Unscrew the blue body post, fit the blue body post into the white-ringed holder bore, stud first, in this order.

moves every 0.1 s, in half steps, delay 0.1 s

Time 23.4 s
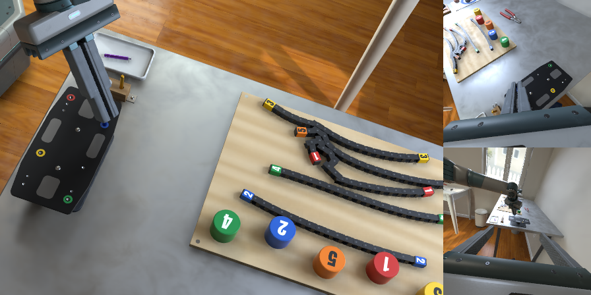C557 R384650420587530462464488408128e277695470 L493691378546582465439500421004e472632487

L500488504498448499500
L500486504497454501500
L500486504497462501500
L498486503497476498500
hold
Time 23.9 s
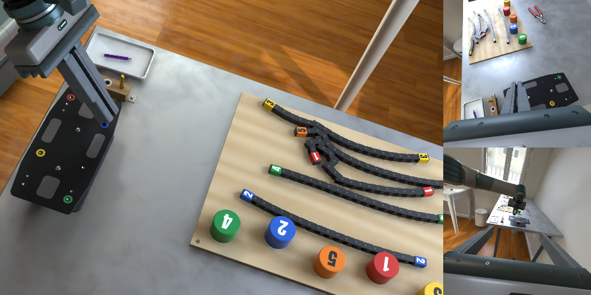C557 R384650420587530462464488408128e277695470 L493691378553582479464500407004e458629477

hold
hold
L498486503498500499500
hold
hold
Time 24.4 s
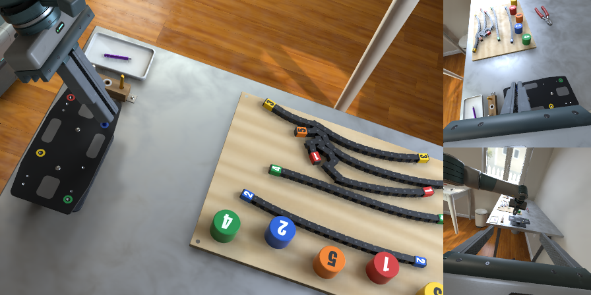C557 R384650420587530462464488408128e277695470 L493691378554582481467500406004e457629477

L496486502499510497511
L496488502501520498500
L496490502500534500500
L497508505502544501500
L501510503502550501500
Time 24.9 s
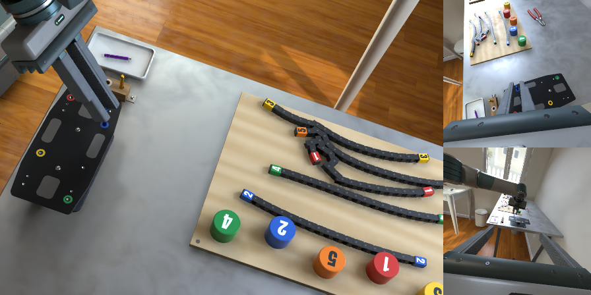C557 R383650420587530462464488408128e277695470 L492690378551582474454500411015e464630481

L499506502502552501500
L497502501500554500500
L494500501499554502500
L496502502499556502500
L497502501499554502500
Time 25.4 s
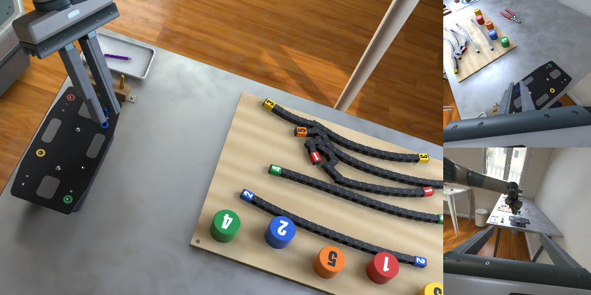C557 R384650420587530462464488408128e277695470 L492691377538582458425501433015e477632491

L497500501500554500500
L496500500500554500500
L494500501500556500500
L496500502499556502500
L496500502499556502500
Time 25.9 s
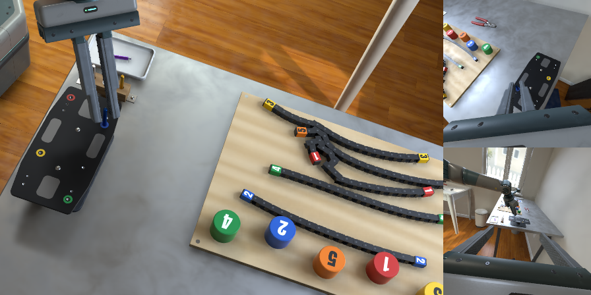C557 R384650420587530462464488408128e277695470 L492691377518582446405501469015e485633498

L499500502499554502500
L497500501500554500500
L497500501500554500500
L494498501500554500500
L493498503500556500500
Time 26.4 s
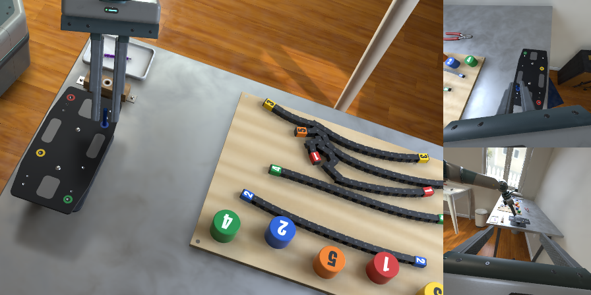C557 R384650420587530462464488408128e277695470 L491692377497582443400500505015e487633501

L493498503500556500500
L495498504500554500500
L496498502499548502500
L496498502499538502500
L496498502498526499500
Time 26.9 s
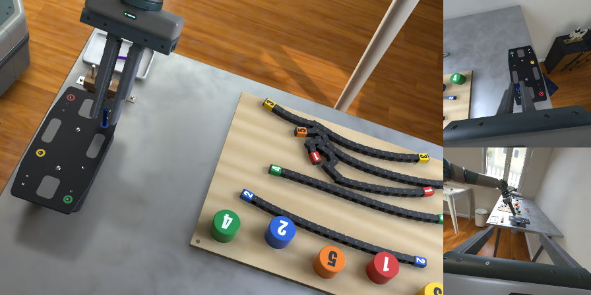C557 R384650420587530462464488408128e277695470 L491692377478582447407499537015e482632496

hold
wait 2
L498498503500500500500
hold
hold
L498496503500490500484
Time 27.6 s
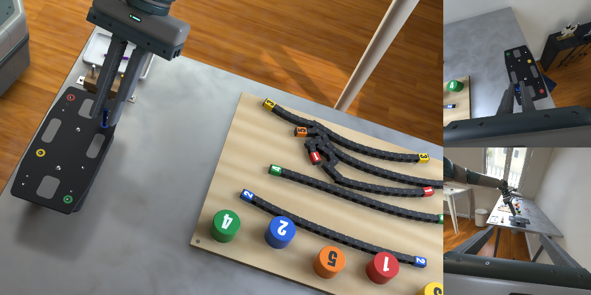C557 R384650420587530462464488408128e277695470 L491693377477582448409500541015e481632494

L499496502500480500500
L499498502500466500500
L501498503500456500500
L501498503500450500500
L501498503499446502500
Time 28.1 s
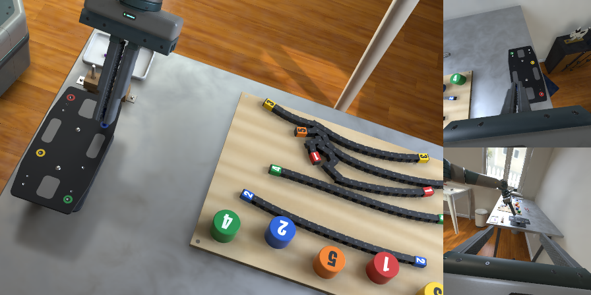C557 R384650420587530462464488408128e277695470 L491692377487582445403500523004e485633499

L501498503499446502500
L501498503499446502500
L501496503499446502500
L501496503499446502500
L501496503499446502500
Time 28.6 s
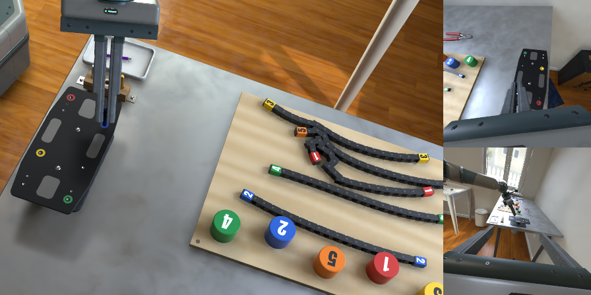C557 R384650420587530462464488408128e277695470 L492692377510582443401500483004e487632501

L501496503499446502500
L500496504500446500500
L500496504500446500500
L500496504500446500500
L500494504499446502500
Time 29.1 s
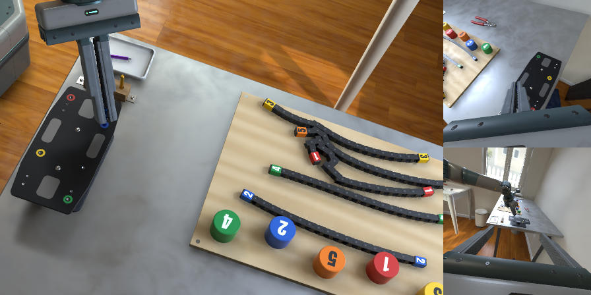C557 R384650420587530462464488408128e277695470 L492692377530582451414501448004e482632495

L500494504499446502500
L500494504499446502500
L500492504500446500500
L500492504500446500500
L500492504498446499500
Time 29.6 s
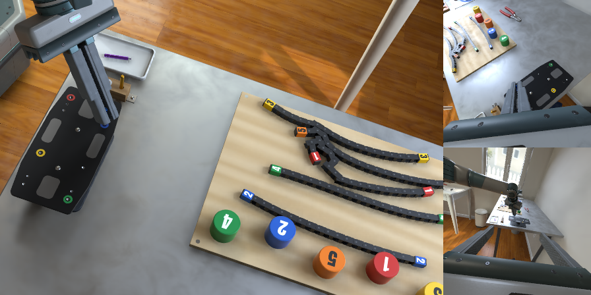C557 R384650420587530462464488408128e277695470 L493692377544582464436500423004e471631486

L499490506498448499500
L497490505498454499500
L497490505498462499500
L498490503498476499500
hold
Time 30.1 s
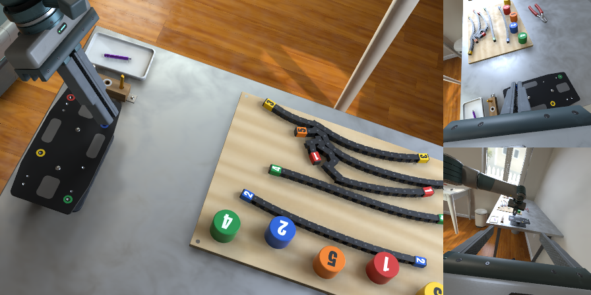C557 R384650420587530462464488408128e277695470 L493693378554582480464501407004e457629477

hold
hold
hold
L496490502498508499510
L496490502498518499500
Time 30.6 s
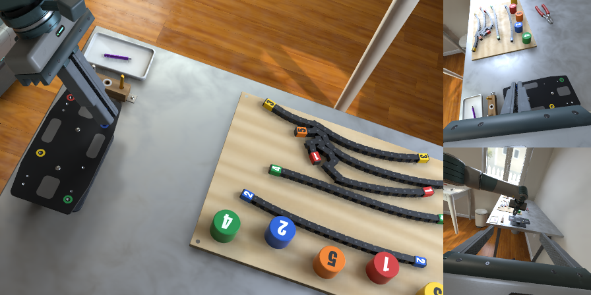C557 R384650420587530462464488408128e277695470 L493692378554582481467501406010e456629476

L496492502500534500500
L500504504500544500500
L501504503500550500500
L499502502499554502500
L497498501499554502500
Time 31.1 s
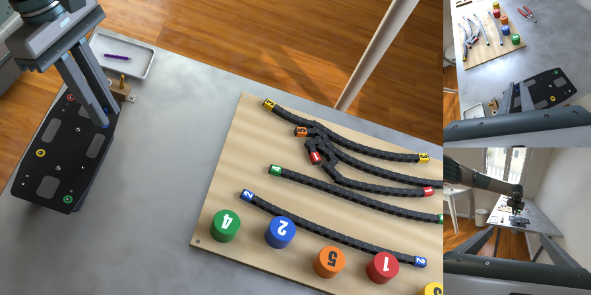C557 R384650420587530462464488408128e277695470 L493692377547582467442500418014e470631485

L496498502501554503500
L497500501500554500500
L497500501500556500500
L497500501500556500500
L497498501500556500500
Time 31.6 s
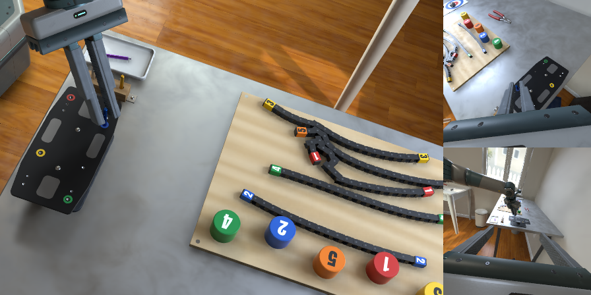C557 R384650420587530462464488408128e277695470 L492692377532582452416501445014e481632494

L496498502499554502500
L496496502499554502500
L494498501499554502500
L494498501500554500500
L494498501500554500500
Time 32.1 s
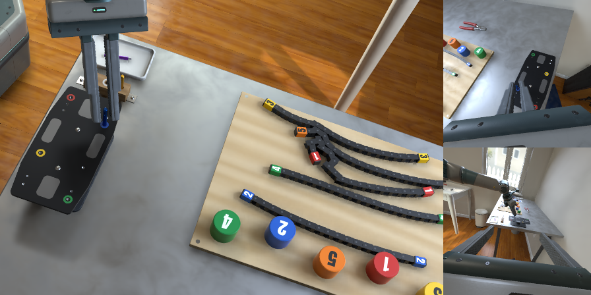C557 R384650420587530462464488408128e277695470 L491692377510582444402500483014e487632500

L497498501500554500500
L496498502500556500500
L496498502499556502500
L494496501499556502500
L496496502499554502500
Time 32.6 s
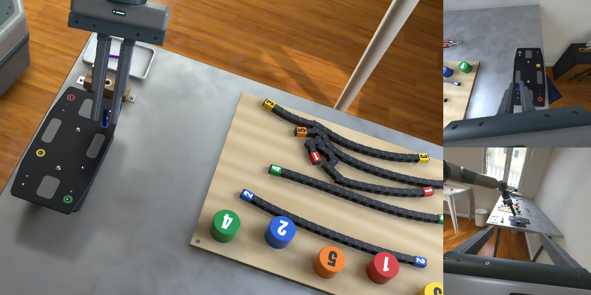C557 R384650420587530462464488408128e277695470 L491692377488582444402499520014e486633500

L496496502498548499500
L493496503498538499485
L495498504498516499500
L496498502500494500500
L499498502500472500500
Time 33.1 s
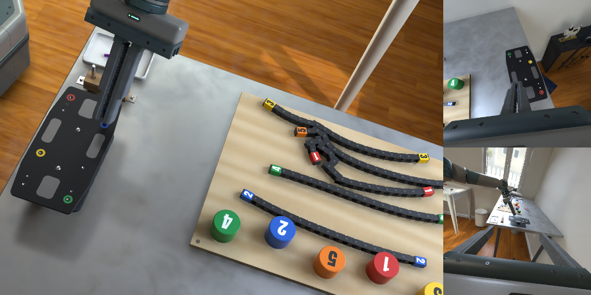C557 R384650420587530462464488408128e277695470 L491692377479582446407500536004e482632496

L501498503500458500500
L501498503500450500500
L501498503500448500500
L501498503500446500500
L501498503499446502500
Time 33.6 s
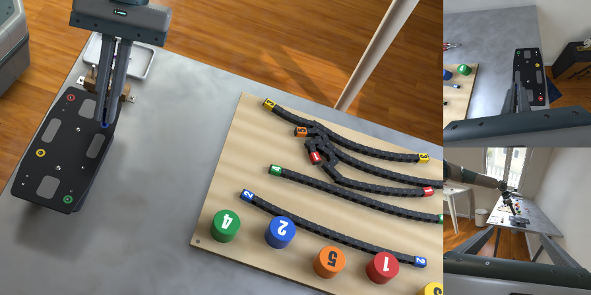C557 R384650420587530462464488408128e277695470 L491692377497582443400501505004e487632501

L501498503499446502500
L501498503499446502500
L501498503499446502500
L501498503500446500500
L501496503499446502500
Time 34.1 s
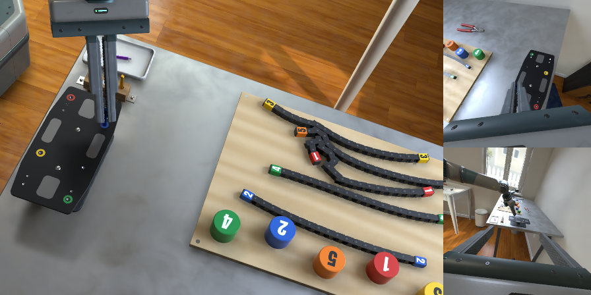C557 R384650420587530462464488408128e277695470 L492692377519582445405501468004e486632499

L500496504501446503500
L500496504499446502500
L500496504500446500500
L500494504500446500500
L500494504499446502500
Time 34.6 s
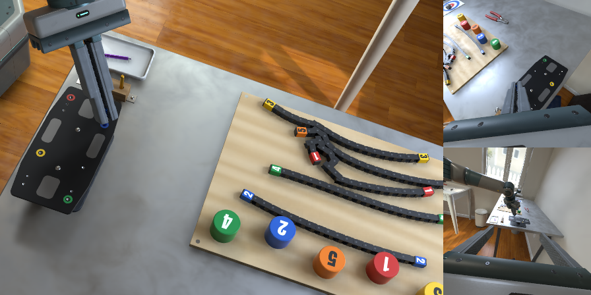C557 R384650420587530462464488408128e277695470 L492692377538582458425501433004e478631492

L500494504499446502500
L500492504499446502500
L500492504500446500500
L500492504498448499500
L497490505498454499500
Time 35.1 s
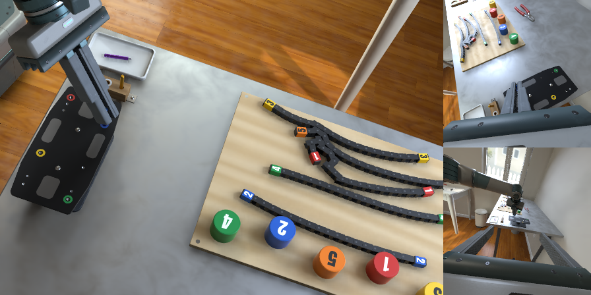C557 R384650420587530462464488408128e277695470 L493692378550582473451501413004e465630481

L497490505498462499500
L498490503498476499500
hold
hold
hold
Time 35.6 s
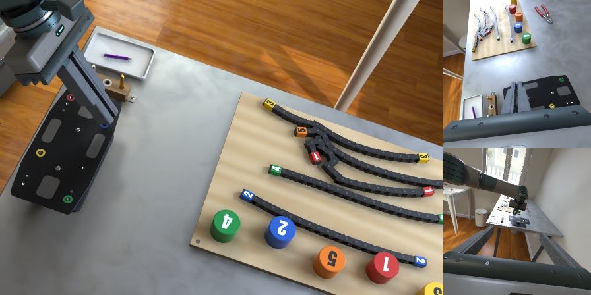C557 R384650420587530462464488408128e277695470 L493692378554582482467501406004e456628476

L498490503
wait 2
L496490502498508499510
L496490502498518499500
L498496503500532500500
L501504503500544500500
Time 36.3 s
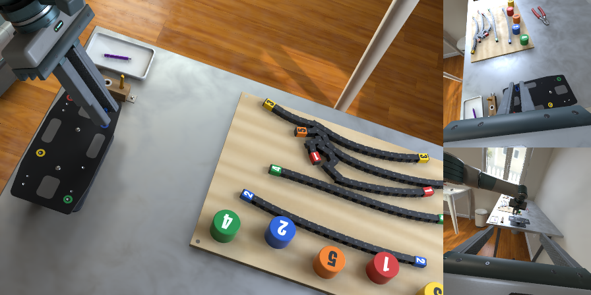C557 R383650420587530462464488408128e277695470 L492691378553582477460500408014e461629478

L499504502502550501500
L499504502499554502500
L496500502499554502500
L496500502499556502500
L496498502500556500500
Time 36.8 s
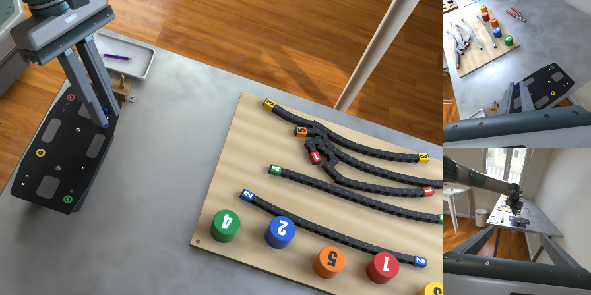C557 R384650420587530462464488408128e277695470 L492692377541582460431500428014e475631489

L497500501500554500500
L497500501500554500500
L497498501499554502500
L497498501499556502500
L496496502499556502500
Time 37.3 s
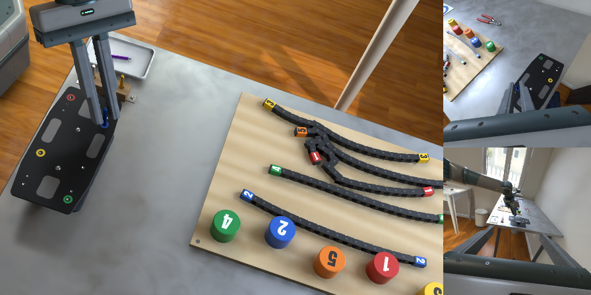C557 R384650420587530462464488408128e277695470 L492692377524582448409500458014e484632497

L496498502500554500500
L494498501500554500500
L496498502500554500500
L496498502500554500500
L496498502500556500500
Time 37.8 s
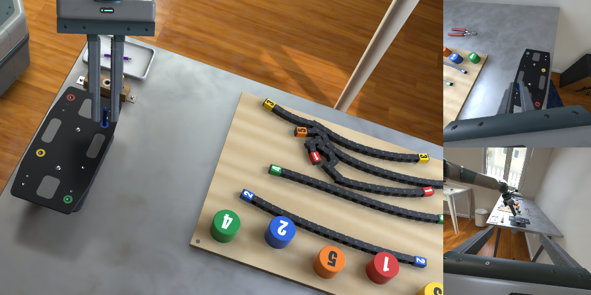C557 R384650420587530462464488408128e277695470 L492692377504582443400500494014e488632501

L494498501500556500500
L494498501500556500500
L494498501500554500500
L496498502500546500500
L495496504497536501485
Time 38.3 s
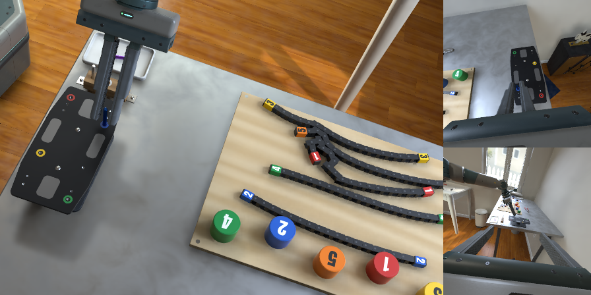C557 R384650420587530462464488408128e277695470 L491692377483582446405500530014e484632497

L495496504498516499500
L498496503498494499500
L499496502500474500500
L501496503500458500500
L501496503500450500500
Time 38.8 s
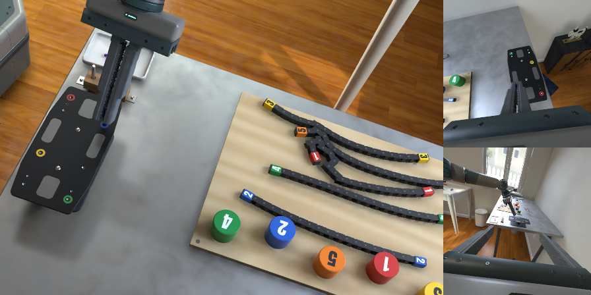C557 R384650420587530462464488408128e277695470 L491692377485582445404500527004e485632498

L501496503500448500500
L501496503499448502500
L501496503499446502500
L501496503499446502500
L501496503499446502500
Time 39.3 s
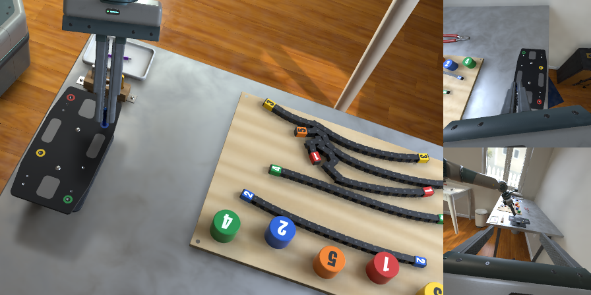C557 R384650420587530462464488408128e277695470 L492692377506582443400501490004e488631501

L501496503499446502500
L501496503499446502500
L500496504500446500500
L500494504500446500500
L500494504500446500500
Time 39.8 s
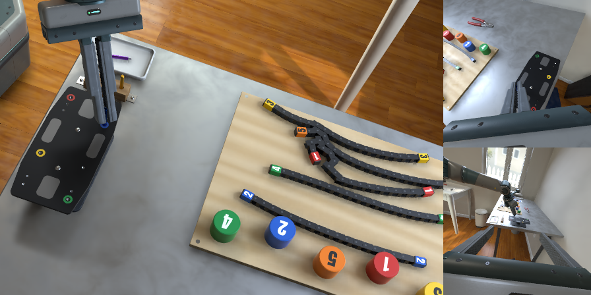C557 R384650420587530462464488408128e277695470 L492692377528582450413501452004e484630496

L500494504499446502500
L500494504499446502500
L500492504497446501500
L500492504498446499500
L500492504498446499500
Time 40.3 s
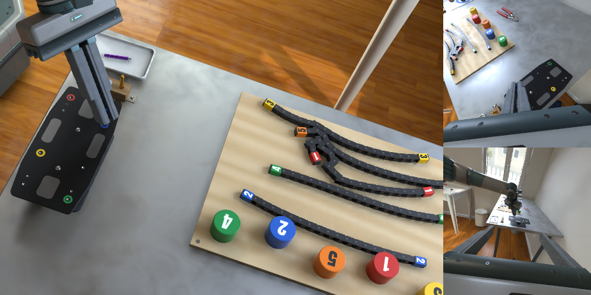C557 R384650420587530462464488408128e277695470 L493693377543582462433500426004e474630488

L500490504500446500500
L500490504498448499500
L498488503498454499500
L497488505498462499500
L498488503498476499500
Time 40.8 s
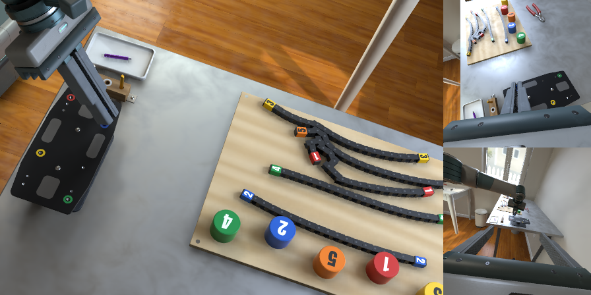C557 R384650420587530462464488408128e277695470 L493693378553582479462501407004e459628478

hold
hold
L498488503
L498488503498500499500
hold
L496488502498502499510
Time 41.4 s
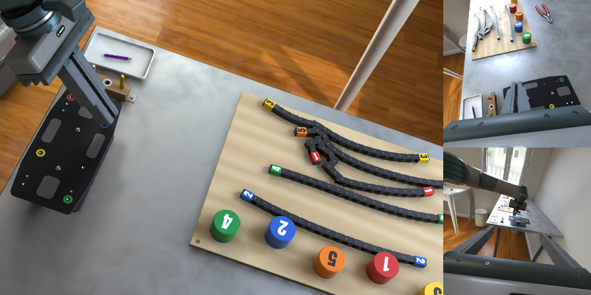C557 R384650420587530462464488408128e277695470 L493693378554582482467501406004e456628476

L496488502498508499500
L496488502498520499500
L499504506500532500500
L501506503500544500500
L500504500500550500500
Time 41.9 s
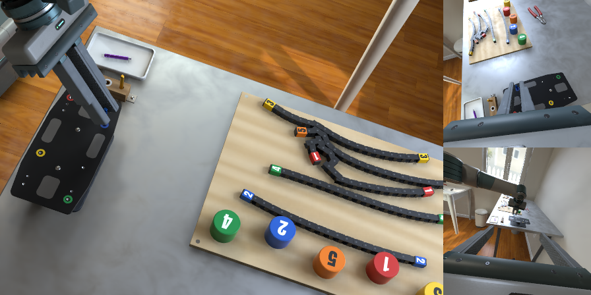C557 R383650420587530462464488408128e277695470 L492691378551582474454500411014e464629480

L499500502500554500500
L496500502500554500500
L496500502499554502500
L496500502499554502500
L497500501499554502500
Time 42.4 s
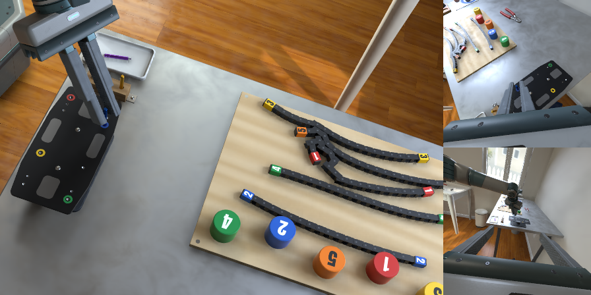C557 R384650420587530462464488408128e277695470 L492692377537582456423500436014e478630491

L497498501500556500500
L497498501500556500500
L496498502500556500500
L494498501500554500500
L496498502499554502500
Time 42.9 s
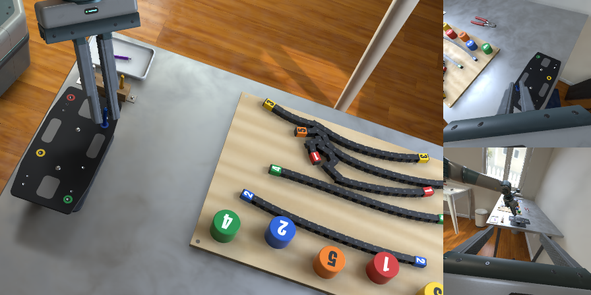C557 R384650420587530462464488408128e277695470 L492692377518582446405501469014e485631498

L496498500499554502500
L497498501499554502500
L496498502500554500500
L496496502500556500500
L496496502500556500500
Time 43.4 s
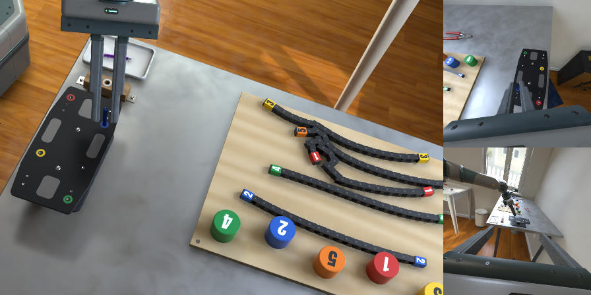C557 R384650420587530462464488408128e277695470 L492692377497582443400500505014e488631501

L494498501500556500500
L493498503500554500500
L493498503498548499500
L495498504498538499485
L496498502498516499500
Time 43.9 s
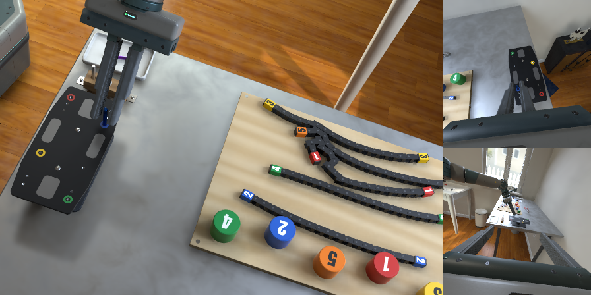C557 R384650420587530462464488408128e277695470 L491692377479582447407500537004e483631496

L498496503500494500500
L499496502500472500500
L499496502500458500500
L501496503500450500500
L501496503500446500500
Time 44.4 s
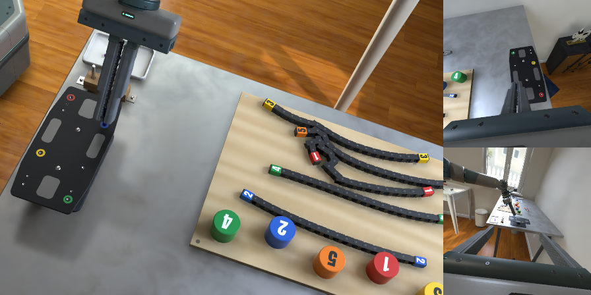C557 R384650420587530462464488408128e277695470 L491692377489582444402500520004e486632499

L501496503499446502500
L501496503499446502500
L501496503499446502500
L501496503499446502500
L501496503499446502500
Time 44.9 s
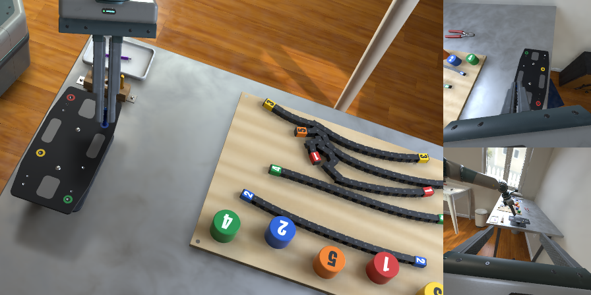C557 R384650420587530462464488408128e277695470 L492692377510582444402500483004e487630500

L501496503499446502500
L501494503500446500500
L501494503498446499500
L501494503498446499500
L501494503497446501500
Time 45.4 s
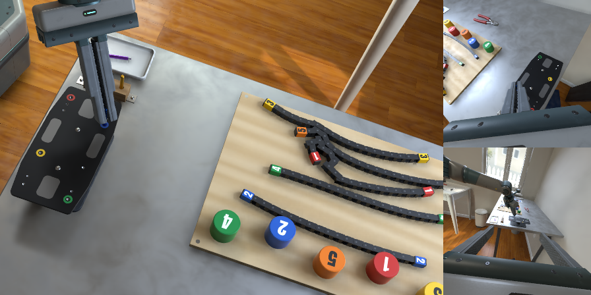C557 R384650420587530462464488408128e277695470 L492692377530582451415501448004e482630495

L501494503499446502500
L500492504497446501500
L500492504498446499500
L500490504498446499500
L500490504498446499500
